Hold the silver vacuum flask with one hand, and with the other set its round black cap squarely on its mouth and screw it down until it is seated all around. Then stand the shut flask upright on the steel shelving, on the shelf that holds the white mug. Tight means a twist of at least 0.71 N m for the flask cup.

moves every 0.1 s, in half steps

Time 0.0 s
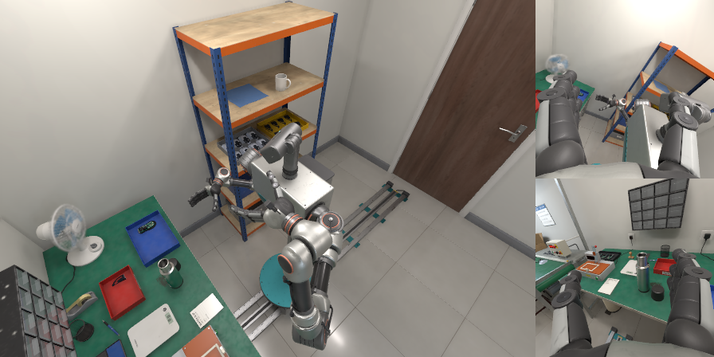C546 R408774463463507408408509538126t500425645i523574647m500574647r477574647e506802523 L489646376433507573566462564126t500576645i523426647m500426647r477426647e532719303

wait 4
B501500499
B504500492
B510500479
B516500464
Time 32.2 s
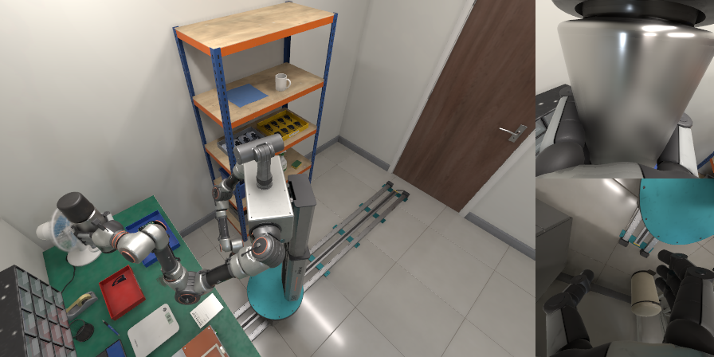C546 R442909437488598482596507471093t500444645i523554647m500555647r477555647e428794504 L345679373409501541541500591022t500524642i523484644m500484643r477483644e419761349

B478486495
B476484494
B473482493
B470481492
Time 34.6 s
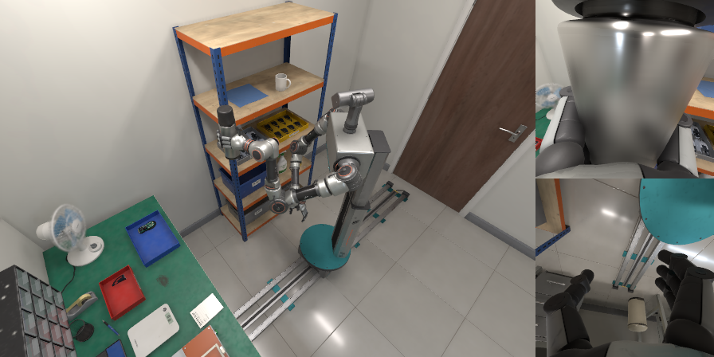C546 R556909544484598485588507452093t500444645i523554647m500555647r477555647e556794612 L448679501419500559559500581022t500524642i523485643m500484644r477483644e515761462

B446447485
B446447485
B447446485
B448445485
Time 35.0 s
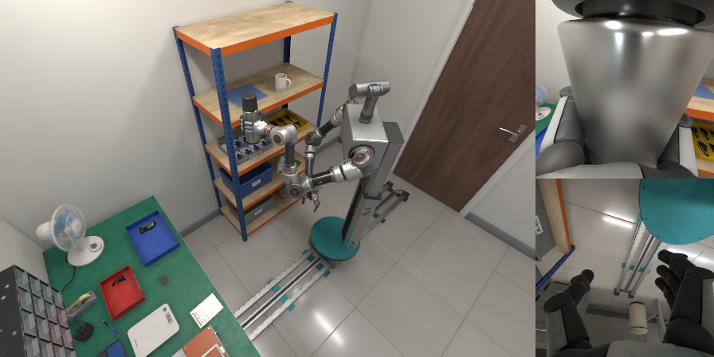C546 R582909568484598486585507448093t500444645i523554647m500555647r477555647e585794637 L472679530422500563563500578022t500524642i523485643m500484644r477483644e538761489

B449446485
B450446485
B451446485
B453446485
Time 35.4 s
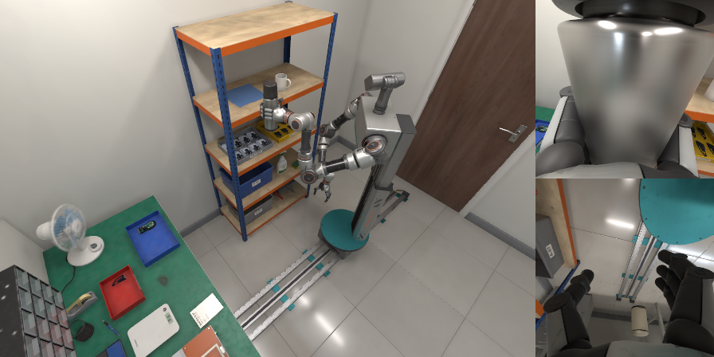C546 R608909592483598486583507445093t500444645i523554647m500555647r477555647e614794660 L497679559425500566566500575022t500524642i523485643m500484644r477483644e560761515

B454446486
B455447486
B457447486
B459448486
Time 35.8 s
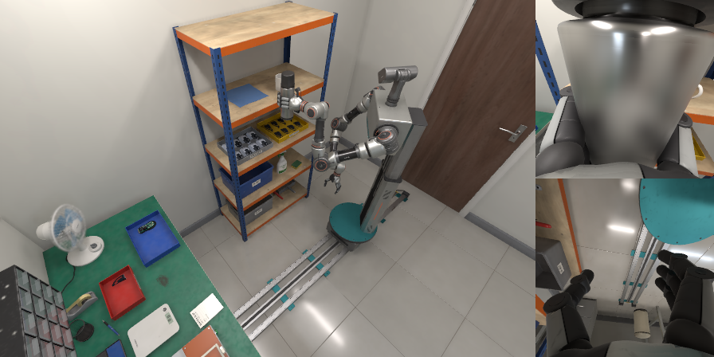C546 R633909615482598487580507441093t500444645i523554647m500555647r477555647e642794682 L520679587428500569569500572022t500524642i523485643m500484644r477483644e581761539

B460450487
B462451488
B465452488
B466453488
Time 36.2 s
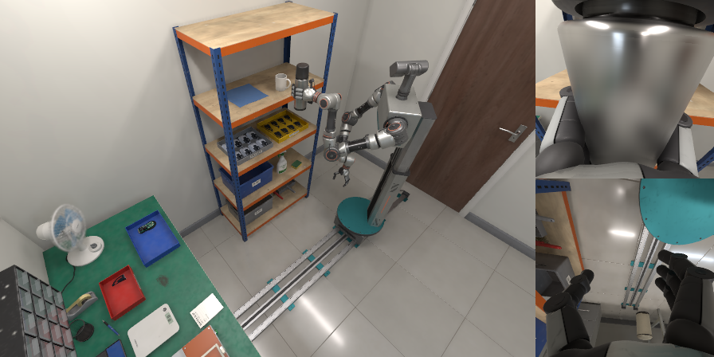C546 R655909635482598488578507438093t500444645i523554647m500555647r477555647e667794702 L542679611431500572572500569022t500524642i523485643m500484644r477483644e601761561

B467455489
B469457489
B472459490
B474461491
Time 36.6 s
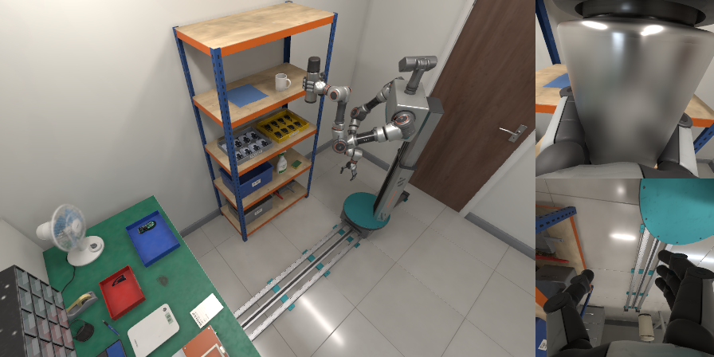C546 R674909652482598488576507435093t500444645i523554647m500555647r477555647e688794719 L560679632433500574574500567022t500524642i523485643m500484644r477483644e617761580

B475464491
B477466491
B480468492
B481471493
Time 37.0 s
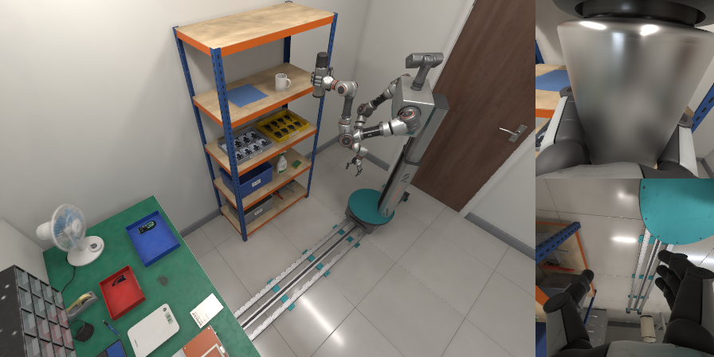C546 R689909665481598489574507433093t500444645i523554647m500555647r477555647e705794732 L574679649435500576576500565022t500524642i523485643m500484644r477483644e630761595

B483474494
B485476494
B487479495
B489481495
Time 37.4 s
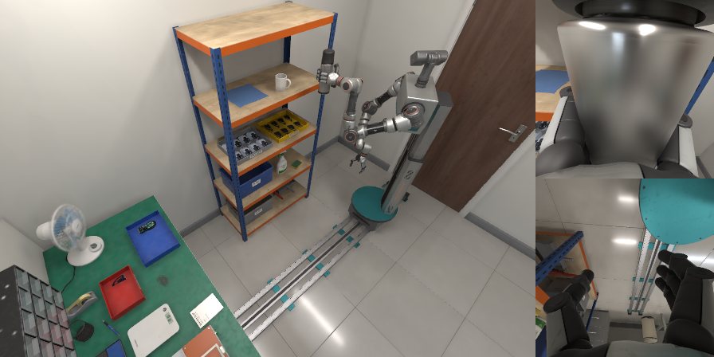C546 R698909673481598489573507432093t500444645i523554647m500555647r477555647e716794740 L583679659436500577577500564022t500524642i523485643m500484644r477483644e639761605

B490484496
Li500506499r500506498 B492488497
B495491498
B496494499
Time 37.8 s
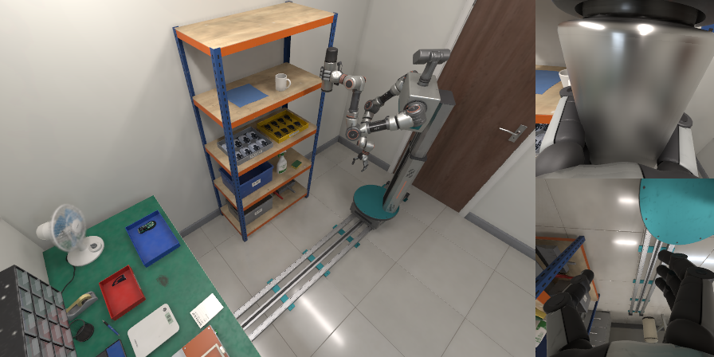C546 R704909679481598489572507431093t500444645i523554647m500555647r477555647e722794745 L590679666437500578578500563022t500524642i523485643m500484644r477483643e644761611

B498496499
hold
hold
hold
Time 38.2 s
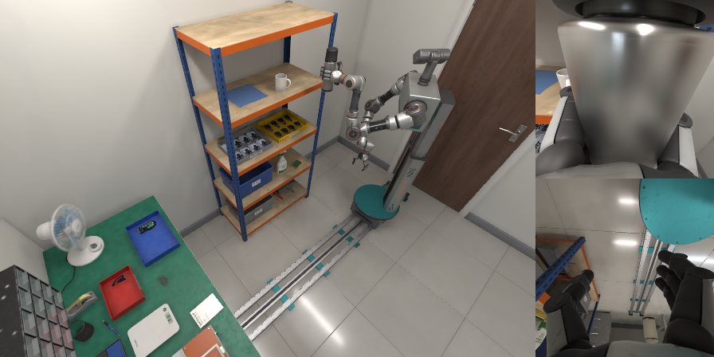C546 R705909680481598490572507431093t500444645i523554647m500555647r477555647e723794746 L590679667437501578578500563022t500524642i523484643m500484644r477484643e645761612

hold
Lm500507499r500504500
hold
hold
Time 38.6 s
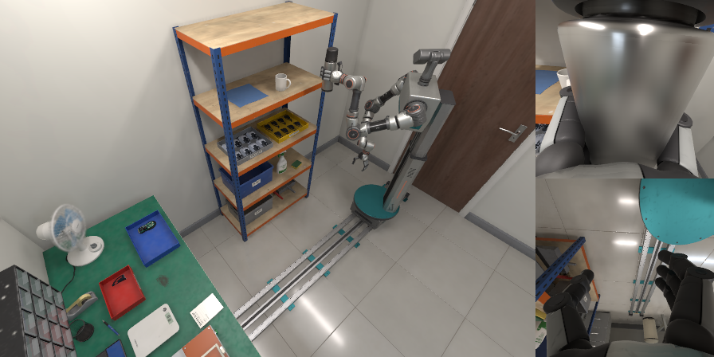C546 R705909680481598490572507431093t500444645i523554647m500555647r477555647e723794746 L590679667437500578578500563022t500524642i523484643m500484644r477483643e645761612

hold
hold
hold
L493496511
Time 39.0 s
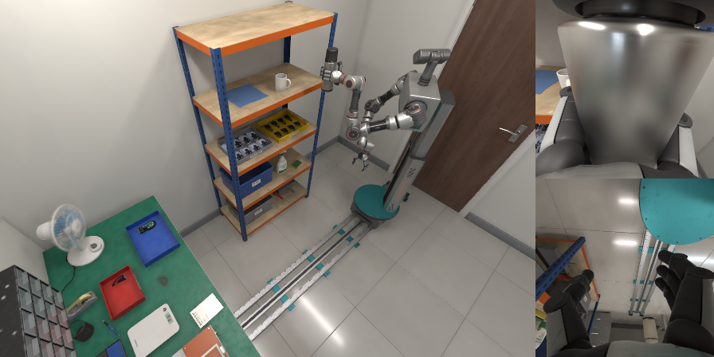C546 R705909680481598490572507431093t500444645i523554647m500555647r477555647e723794746 L590679667437500578578500563022t500524642i523484643m500484644r477483643e645761612

L482498525
L470498542
L459498554498500500500
L452498565
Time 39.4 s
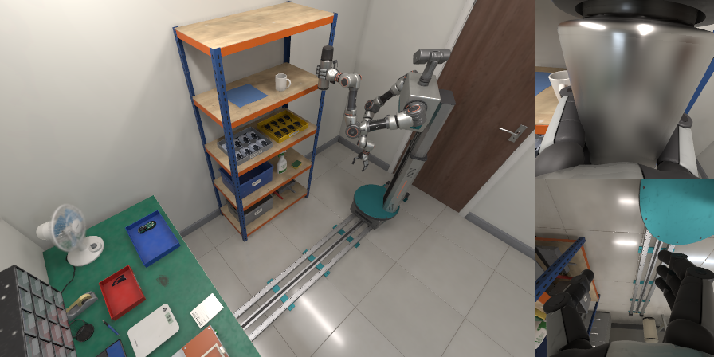C546 R705909680481598490572507431093t500444645i523554647m500555647r477555647e723794746 L585679673438501578578500562022t500524642i523484643m500484644r477483643e645759616

L447498568500500500500
L445498569
L447496570
L447498572t500479493m500508498
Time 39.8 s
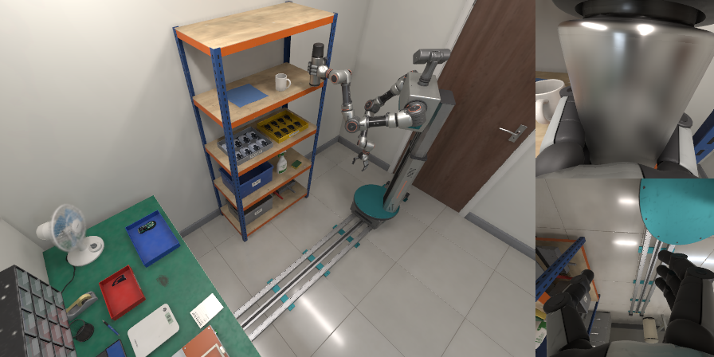C546 R705909680481598490572507431093t500444645i523554647m500555647r477555647e723794746 L571680691438500579579500562022t500524642i523484643m500484644r477483643e645753623

L447498570500500500500
L447496568
L450498566
L460502557
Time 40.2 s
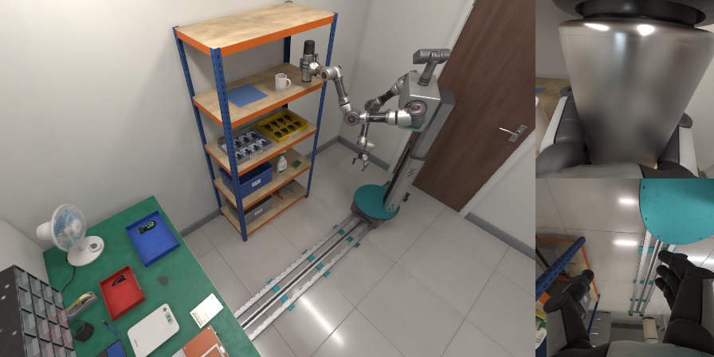C546 R705909680481598490572507431093t500444645i523554647m500555647r477555647e723794746 L558680706438500579579500562022t500524642i523484643m500484644r477483643e644743631

L470508540
L487514520
L499518504500500500500
L503516497
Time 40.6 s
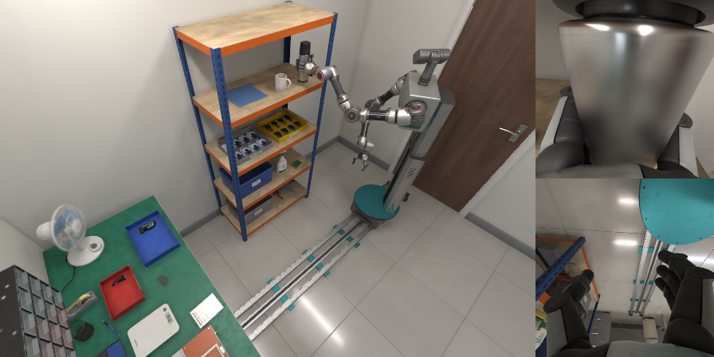C546 R705909680481598490572507431093t500444645i523554647m500555647r477555647e723794746 L554685712438499579579500562022t500524642i523484643m500484643r477483643e645742633

L503510497
L504504499
L502504500
R500500500
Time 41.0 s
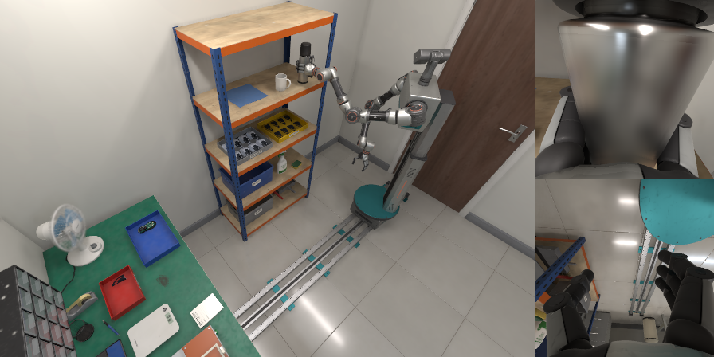C546 R706909680481598490572507431093t500444645i523554647m500555647r477555647e723794746 L554686712438499579579500562022t500524642i523485643m500484643r477483643e645743633

hold
L498506500502500500500t500484495i500504499m500505498r500504499
Lt500494499i500501500m500502500r500501500
Lt500501500i500499500m500499500r500499500
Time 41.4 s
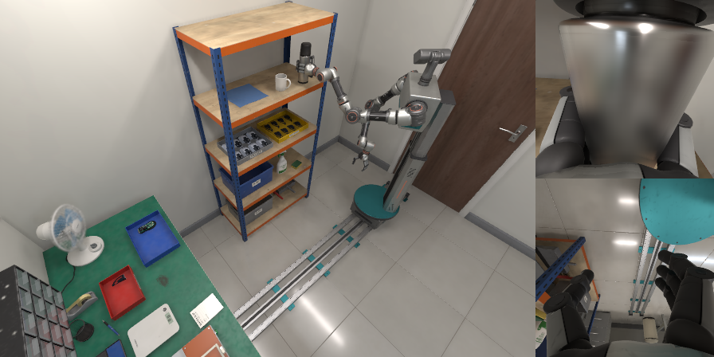C546 R706909680481598490572507431093t500444645i523554647m500555647r477555647e723794746 L555686712438498579579501562023t500525642i523484643m500484643r477483643e646743633

Li500499500m500498501
Lt500500499i500498500m500498500r500498500
Lt500500499i500498500m500498500r500498500
Lt500504500i500492501m500492501r500492501
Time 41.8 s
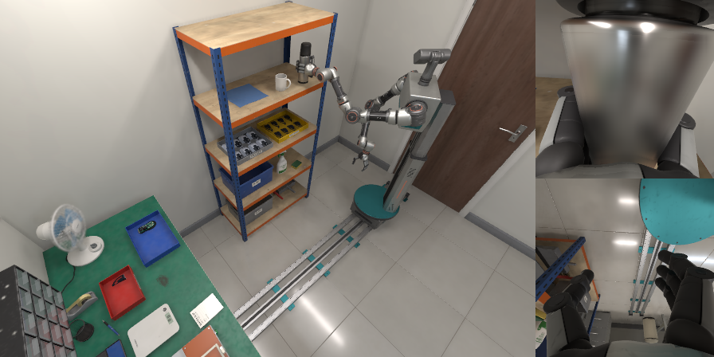C546 R706909680481598490572507431093t500444645i523554647m500555647r477555647e723794746 L555686712438499579579500562030t500529643i523482644m500481644r477480644e646743633

Lt500512502i500480502m500481502r500482502
Lt500521502i500472502m500473502r500473502
Lt500528500i500475501m500474501r500475501
Lt500532498i500480501m500480501r500480501
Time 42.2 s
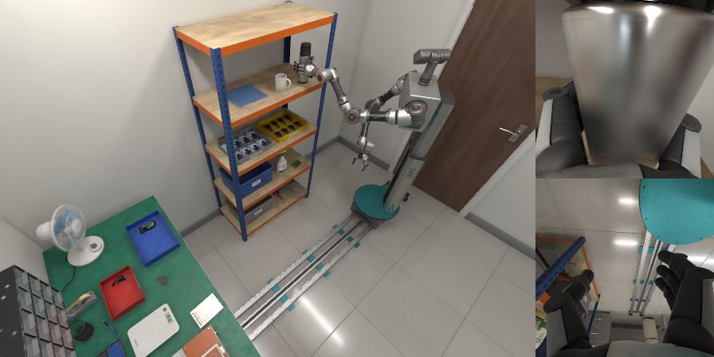C546 R705909680481598490572507431093t500444645i523554647m500555647r477555647e723794746 L554687712438498579579500562072t500547645i523457646m500457646r477456646e646743633

Lt500520499i500483500m500483500r500484500
Lt500513500i500485500m500486500r500486500
Lt500503501i500490500m500490500
Lt500500501
